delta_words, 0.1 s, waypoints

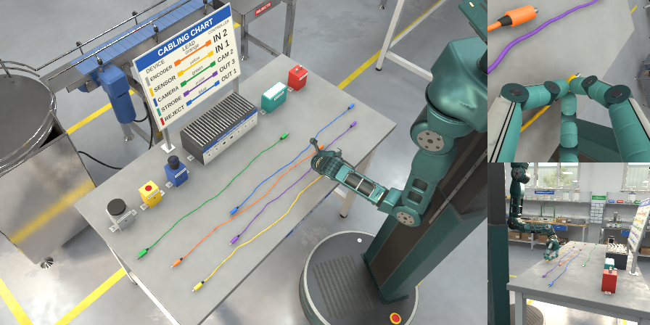R 352 1281 917, 52 62 59, 85 -40 -34, 4, tips 0 -9 150, 8 5 152, -10 6 151. Base. Camera 1311, 0 82 58, 100 0 0

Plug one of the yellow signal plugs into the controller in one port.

R left 35 up 27 away 6 tipnear 1 ccw 13 tipleft 1 open 13t500524484i500500500m532481472 B500500500
